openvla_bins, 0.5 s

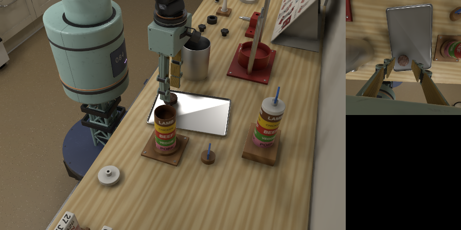R -8 -89 1036, -1 71 71, -43 64 -64, 64. Camera 734, 1 -70 -71

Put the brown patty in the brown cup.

128 138 139 128 128 128 78
